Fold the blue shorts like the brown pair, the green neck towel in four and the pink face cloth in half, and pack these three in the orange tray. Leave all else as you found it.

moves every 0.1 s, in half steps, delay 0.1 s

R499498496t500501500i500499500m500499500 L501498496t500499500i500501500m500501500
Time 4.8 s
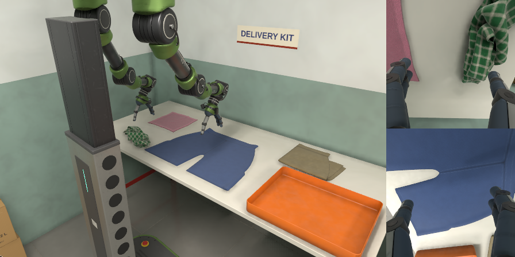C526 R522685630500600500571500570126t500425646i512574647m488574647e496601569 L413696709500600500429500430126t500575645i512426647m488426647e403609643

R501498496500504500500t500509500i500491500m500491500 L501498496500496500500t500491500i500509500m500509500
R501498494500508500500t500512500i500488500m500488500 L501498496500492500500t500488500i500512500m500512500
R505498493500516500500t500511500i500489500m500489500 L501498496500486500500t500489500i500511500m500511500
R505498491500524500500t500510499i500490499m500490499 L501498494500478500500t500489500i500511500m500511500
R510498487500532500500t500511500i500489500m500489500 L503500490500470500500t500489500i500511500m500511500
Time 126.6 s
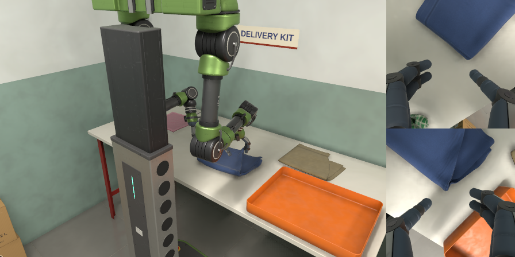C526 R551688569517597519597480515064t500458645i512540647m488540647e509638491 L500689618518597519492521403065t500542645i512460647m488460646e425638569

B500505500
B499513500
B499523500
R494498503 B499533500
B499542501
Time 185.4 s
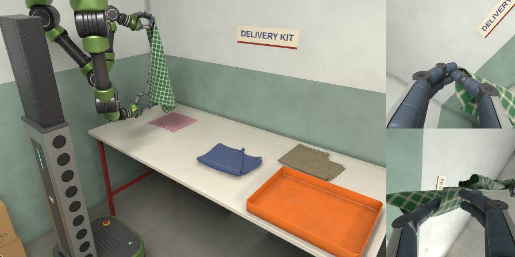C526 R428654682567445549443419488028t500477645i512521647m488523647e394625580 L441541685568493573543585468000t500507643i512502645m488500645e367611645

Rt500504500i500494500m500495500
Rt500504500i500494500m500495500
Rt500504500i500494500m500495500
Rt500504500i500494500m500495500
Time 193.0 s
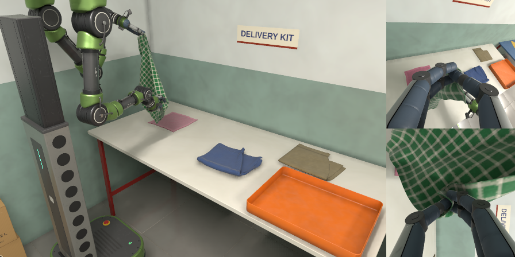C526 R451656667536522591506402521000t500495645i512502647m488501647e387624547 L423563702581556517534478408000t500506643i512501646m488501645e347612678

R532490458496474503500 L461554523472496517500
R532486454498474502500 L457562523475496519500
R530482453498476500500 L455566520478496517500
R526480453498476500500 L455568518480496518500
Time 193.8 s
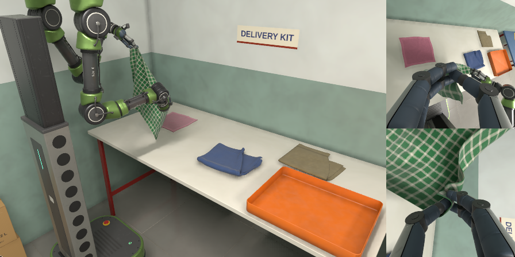C526 R461652653509526596502404526000t500495645i512501647m488501647e384625555 L409585710568573501544461419000t500506643i512501646m488501644e336616675

R518478456498478500500 L461574509480496516500
R516476458498480500500 L461574505484496516500
R511476459500484500500 L463574503488496515500
R509474459500488500500 L464576499492496513500
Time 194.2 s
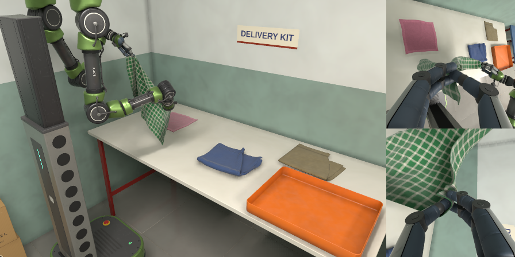C526 R464648646497527596499404527000t500495645i512501647m488501647e388626559 L402598711562579495549456425000t500506643i512501646m488501644e331619671

R505472458500488500500 L464576497494496513500
R504468456500488500500 L462576495496496512500
R501468458500490500500 L463576493496498512500
R499468458500490500500 L463576491496498512500
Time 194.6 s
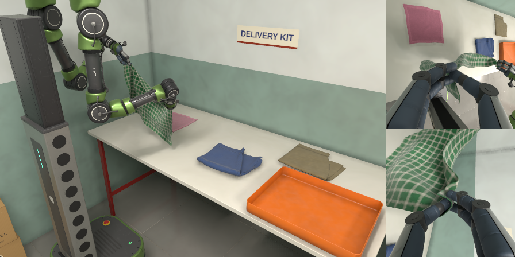C526 R465643639490527596497404527000t500495645i512501647m488501647e389626561 L396611711556583493554458427000t500506643i512501646m488501644e327622664

R497466457500490500500 L465576491496498512500
R493464459500490500500 L465576489496496512500
R491462459500490500500 L465574487496496512500
R491466463500490500500 L468570484497498510500
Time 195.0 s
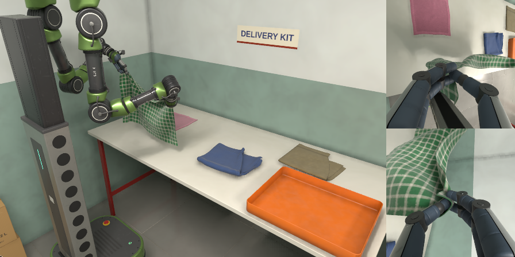C526 R464638632485528595496404527000t500495645i512501647m488501647e391626562 L390624710551586492558459429000t500506643i512501646m488501644e323624657

R490470468500490500500 L474560485499498508500
R491476475 L479546487499498506500
R492482481 L485534490499498506500
R493488489500496500500 L491520495
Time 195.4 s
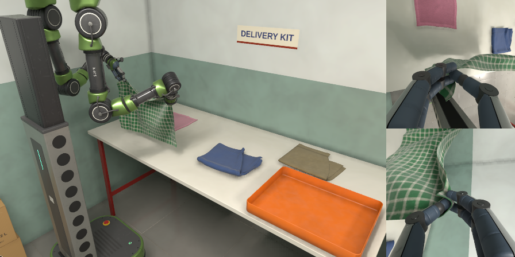C526 R463633627481528594494404527000t500495645i512501647m488501647e392626563 L386634707547588492560461430000t500506643i512501646m488501644e320625651

hold
hold
hold
hold
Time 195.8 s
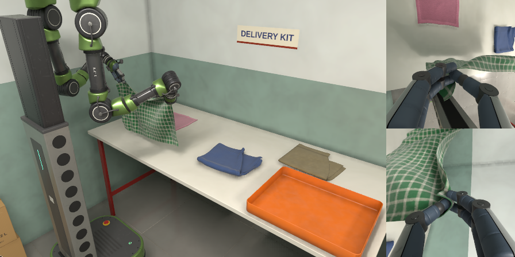C526 R462632626479528594494404527000t500495645i512501647m488501647e392626563 L385637707546589492561462430000t500506643i512501646m488501644e320625649

hold
hold
hold
hold
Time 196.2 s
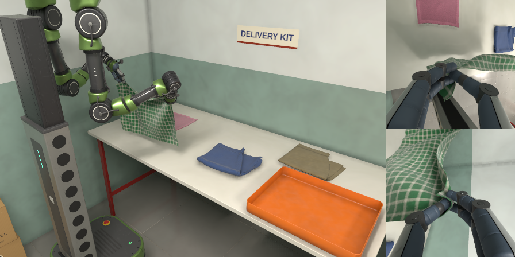C526 R462632626479528594494404527000t500495645i512501647m488501647e392626563 L385636707546589492561462430000t500506643i512501646m488501644e320625649

hold
hold
hold
hold
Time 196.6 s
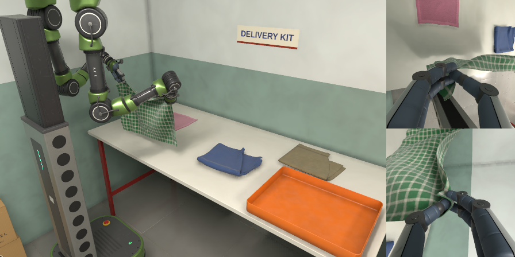C526 R462632626479528594494404527000t500495645i512501647m488501647e392626563 L385636707546589492561462430000t500506643i512501646m488501644e320625649

hold
hold
hold
hold
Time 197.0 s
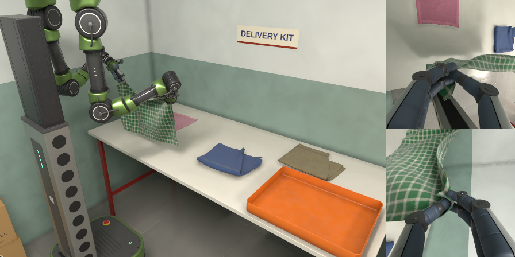C526 R462632626479528594494404527000t500495645i512501647m488501647e392626563 L385636707546589492561462430000t500506643i512501646m488501644e320625649

hold
hold
hold
hold
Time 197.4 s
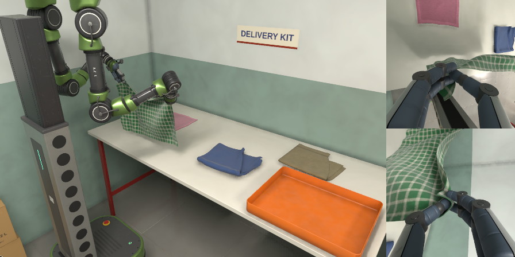C526 R462632626479528594494404527000t500495645i512501647m488501647e392626563 L385636707546589492561462430000t500506643i512501646m488501644e320625649

hold
hold
hold
hold
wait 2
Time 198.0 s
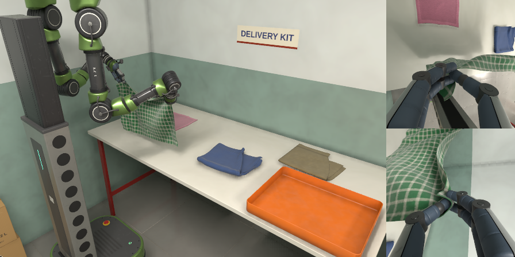C526 R462632626479528594494404527000t500495645i512501647m488501647e392626563 L385636707546589492561462430000t500506643i512501646m488501644e320625649

R499506496 L496502498
R497514494498500500500 L493506495
R497526492496500499500 L489512493
R495534491494498499500 L489518493
R495544491492498497500 L489526495
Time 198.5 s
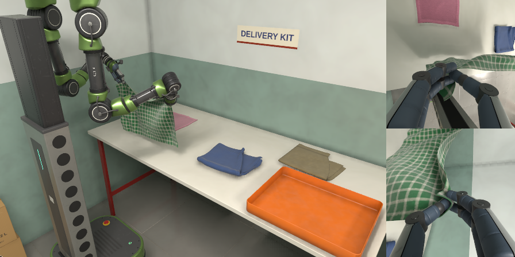C526 R462634625479529594494404528000t500495645i512501647m488501647e391626563 L385637707546589492561462430000t500506643i512501646m488501644e319626648

R497554492490496497500 L491532495500500502500
R499558494488496496500 L490536497
R501560496488496496500 L494540499501500504500
R504558501488496496500 L500544502
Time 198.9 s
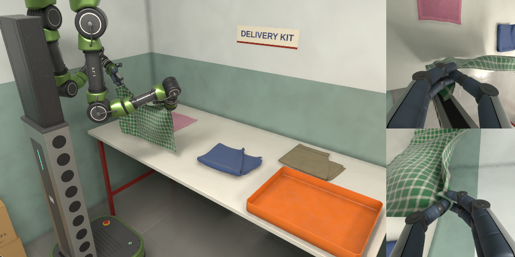C526 R462643624478534592492406533000t500495645i512501647m488501647e390626562 L383643706545589491561462430000t500506643i512501646m488501644e318626646

R507558507488496496500 L507546507501500504500
R516554514488496496500 L516546514501500506500
R523550523490496497500 L523546521501500506500
R529544528490496497500 L527544526501500506500
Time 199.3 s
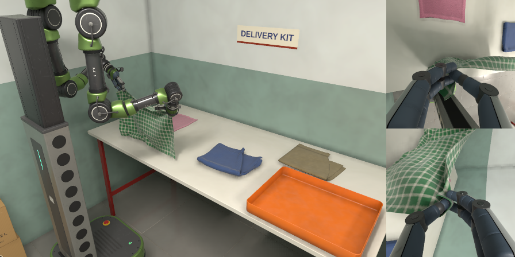C526 R463653625476540589489408538000t500495644i512501647m488501647e391626562 L384650707543590492562464430000t500506643i512501646m488501644e318626646

R530542530492496497500 L530542530501500504500
R532538530492496497500 L532540530501500504500
R532536530492496499500 L532540532501500504500
R532534530492496497500 L532540530501500506500
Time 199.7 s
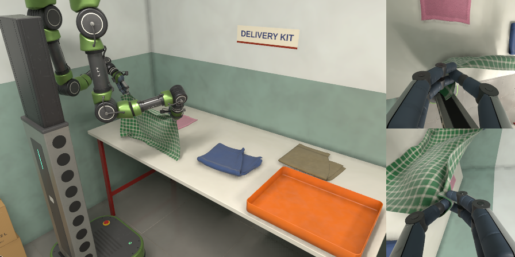C526 R468661630475544586487410542000t500495644i512501647m488501647e398626564 L389658712540591492563466430000t500506643i512501646m488501644e321625651

R532534532492496497500 L532540530
R532538532492496497500 L532540530501500504500
R532540532492496497500 L530540530501498504500
R532540530490496497500 L530540530503498504500
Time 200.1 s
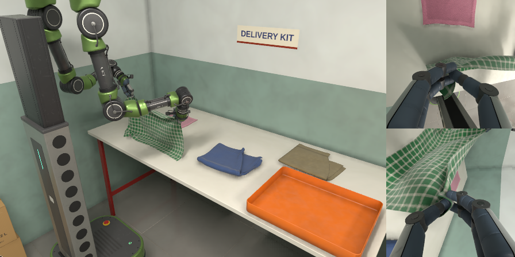C526 R474667636473548583485413546000t500495644i512501647m488501647e406626567 L395665718537592492564468430000t500506643i512501646m488501644e325624657

R532540530490496497500 L530542530503498504500
R530540530490496497500 L530542530503500504500
R530540530492496497500 L530540530
R532540530492496497500 L530540530503500504500
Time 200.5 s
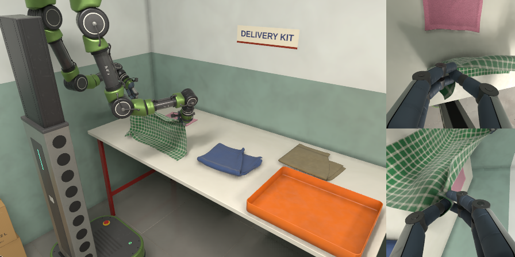C526 R480674641471553580482415550000t500495644i512501647m488501647e413624571 L401673723535594494565471430000t500506643i512501646m488501644e329622663

R532540532493496495500 L530540530
R532538532491496495500 L532540530503500504500
R530538532 L533538528
R529534528492498497500 L529534526504500502500
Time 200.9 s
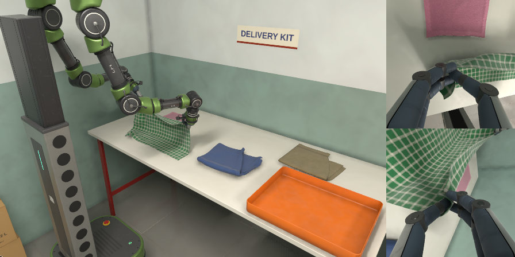C526 R485682647470557577479418553000t500495644i512501647m488501647e421622576 L406680729533594495565474429000t500506643i512501646m488501644e334619670

R525530523494498497500 L525530523504498502500
R520520519494498497500 L518522518
R514514514494498497500 L514516514
R507508507
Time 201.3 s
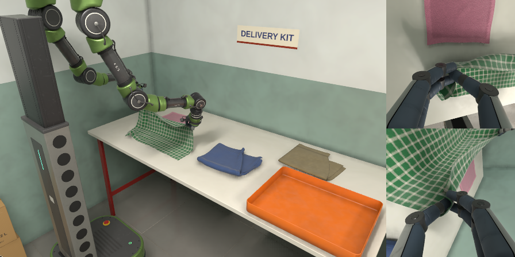C526 R490687652470560574477420556000t500495644i512501647m488501647e428619580 L411686734531595497566476429000t500506643i512501646m488501644e338615676

hold
hold
hold
hold
hold
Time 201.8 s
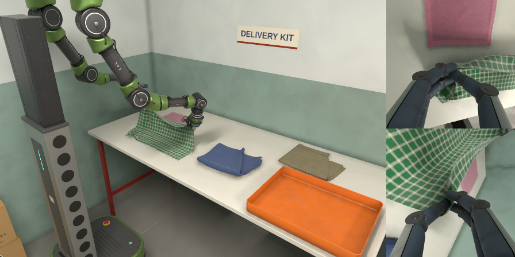C526 R491689653470562573476421557000t500495644i512501647m488501647e430618582 L412687735531595497566476429000t500506643i512501646m488501644e339614677

L498500500
hold
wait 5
R497502494 L495502493500500502500
R493506489498498500500 L492506487
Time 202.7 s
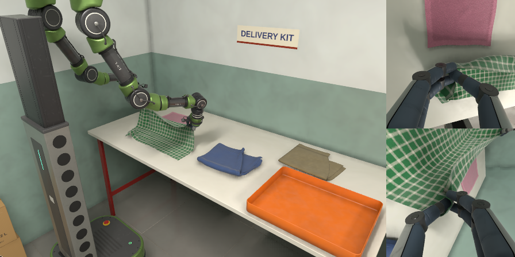C526 R491689653470562573477421557000t500495644i512501647m488501647e430618582 L412687735531595497566476429000t500506643i512501646m488501644e339614678

R488512482496496498500 L487514478
R485516476496496498500 L481518471500500502500
R482522469494496497500 L476524467
R480526465492494497500 L473530460499500504500
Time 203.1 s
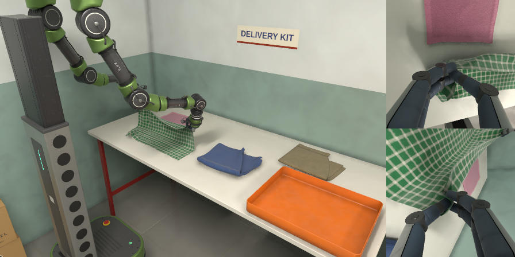C526 R490691651470563571475422558000t500495644i512501647m488501647e429619581 L410689732530595497566477429000t500506643i512501646m488501644e338616675

R477528463492494497500 L471532458
R477530463493494495500 L469534456
R477528463493494495500 L469534456500500502500
R475530462491494495500 L469534456499500504500
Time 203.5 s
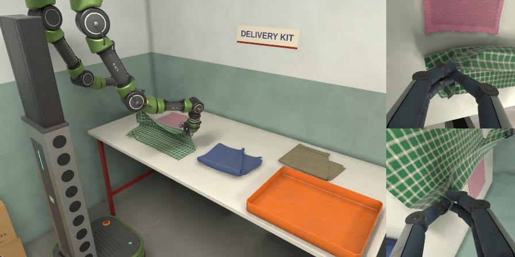C526 R487696645469566568472425560000t500495644i512501647m488501647e426620579 L406695725528596497567478429000t500506643i512501646m488501644e335619669

R475530462490494497500 L467536455498500504500
R475530462492494497500 L467536457498498504500
R475530462492494497500 L469536458498498504500
R474530464493494495500 L469536458498498504500
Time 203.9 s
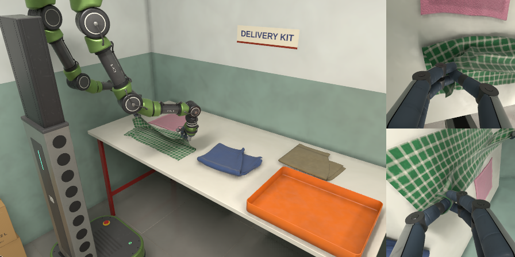C526 R483701638468571563468429563000t500495644i512501647m488501647e422622576 L401701718527596496567478429000t500506643i512501646m488501644e331621663

R474530464493494495500 L469534458498498504500
R474530464493494495500 L467534457496498503500
R476528467492496497500 L471530462
R478524471494496497500 L474528466498498504500
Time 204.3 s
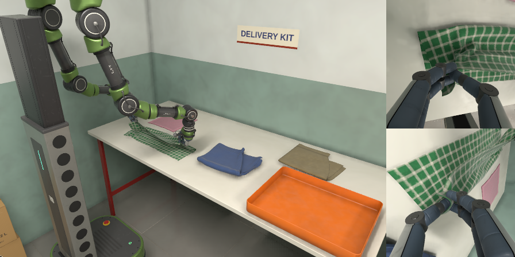C526 R479706632468574559464433565000t500495644i512501647m488501647e418623574 L396707711525597495569479431000t500506643i512501646m488501644e328623658

R483518478496496498500 L481522475
R486514482496496498500 L484516482
L491508489
hold
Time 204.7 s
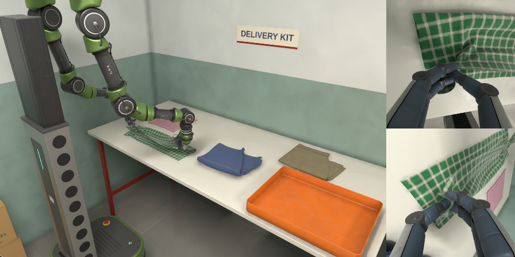C526 R476710628467576556462435566000t500495644i512501647m488501647e415624573 L392712706523597494570479431000t500506643i512501646m488501644e326624655

hold
hold
hold
R498500498 L496502498498498500500
R497502496498500498500 L493506495
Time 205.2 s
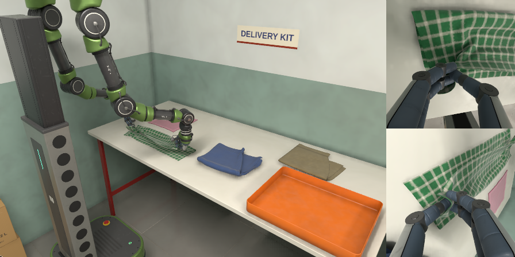C526 R475711627467577555461436566000t500495644i512501647m488502647e415624572 L392712706523597494570479431000t500506643i512501646m488501644e325624655

R495506493496498498500 L489510491500496502500
R493510491496496498500 L485514488
R493512489494494497500 L484518484499496504500
R492514487495494495500 L482520484500496502500
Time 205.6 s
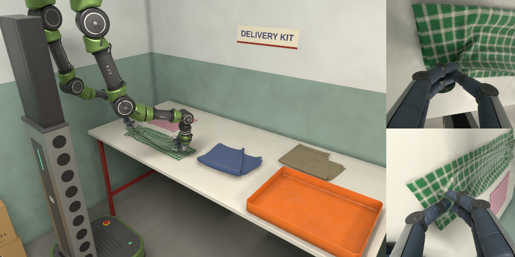C526 R475712626468578554460437567000t500495644i512501647m488502647e414624572 L390714704522597494571479433000t500506643i512501646m488501644e325624654

R491516489493494495500 L480522481499494504500
R489516489493494495500 L478522481500494502500
R491514489493496495500 L480522483499494504500
R491512489495496495500 L482520486
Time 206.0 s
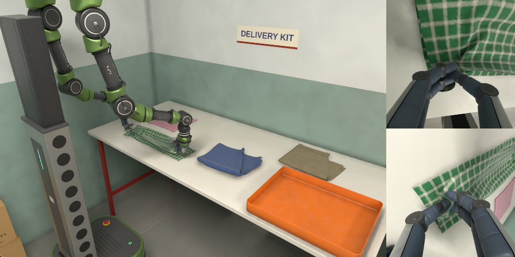C526 R473715625468581549456441568000t500495644i512501647m488502647e414624572 L387718701521598494573480435000t500506643i512501646m488501644e323625652

R493510491 L487514490500496502500
R495506493496496498500 L489510493
hold
R498500498
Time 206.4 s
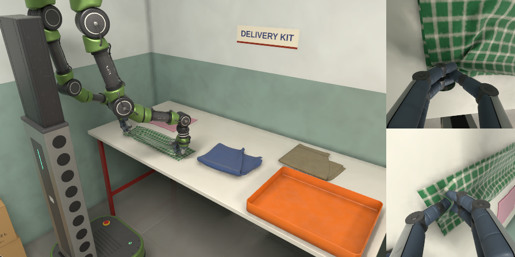C526 R473717623469583547453444568000t500495644i512501647m488502647e413624572 L385721700520598494575481437000t500506643i512502646m488501644e323625650

L498500498
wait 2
Rt500521487i500482489m500482489 Lt500483490i500514491m500511493
Rt500507495i500497496m500496496 Lt500499498i500496498m500494500
Rt500489500i500513499m500513499 Lt500518502i500475501m500482501
